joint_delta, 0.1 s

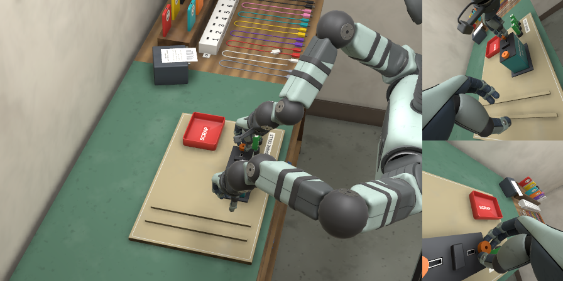R joints 134 -17 46 97 68 -23 61, 478 -48 965, 0 0 -100, 60 -80 0, 15, tips 13 25 104, 20 53 105, 5 52 105, -8 34 53. L joints 141 54 39 116 32 -18 -79, 471 198 1000, 0 0 -100, -57 82 0, 34, tips 13 -16 104, 20 -62 105, 5 -62 105, -8 -34 55. Torso joints 721. Base. Camera 265 1357 2236, 16 -73 -66, -97 -23 2

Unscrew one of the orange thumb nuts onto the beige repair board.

R512516502534475539472485t501510497i499492498m500495497r500500498 L500500500501500501500499t500501500i500500500m500500500r499500500 B500500500
